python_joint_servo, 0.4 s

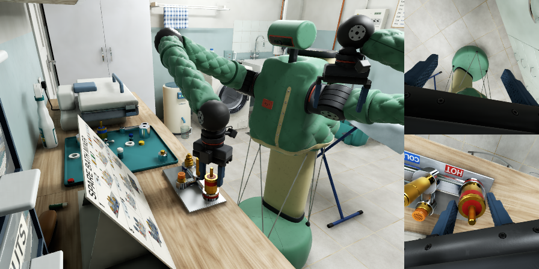R joints 116 8 -115 91 -63 70 59, 746 163 937, 0 0 -100, -23 97 0, 51. L joints 131 77 -90 136 -54 110 -85, 416 361 1157, -1 0 -100, 50 -86 0, 110. Torso joints 528. Base. Camera 1226 622 1384, -63 -66 -41, -73 68 2
right.servo_j([2.031, 0.141, -2.013, 1.589, -1.096, 1.225, 1.031])
right.gripper.move(0.051)
left.servo_j([2.282, 1.352, -1.566, 2.373, -0.935, 1.924, -1.477])
left.gripper.move(0.110)
torso.move(0.528)
base.move(0.000, 0.000, 0.000)

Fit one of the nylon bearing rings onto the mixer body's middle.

right.servo_j([2.075, 0.163, -1.983, 1.587, -1.066, 1.272, 0.990])
left.servo_j([2.282, 1.353, -1.566, 2.375, -0.936, 1.923, -1.476])
